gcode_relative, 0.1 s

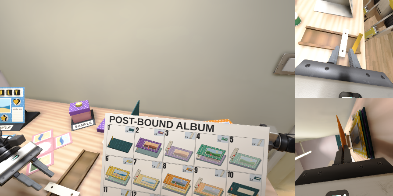R 493 -440 870, 55 83 -10, -1 -12 -99, 4. L 373 302 850, -26 -68 -68, -93 36 0, 30. Base. Camera 130 -9 1275, 87 -8 -49, -9 -100 0

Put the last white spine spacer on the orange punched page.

T1 G91 G1 X0.4 Y-0.6 Z-3.1 A0.0 B0.0 C0.0 S0.0
T2 G91 G1 X0.0 Y0.2 Z-8.6
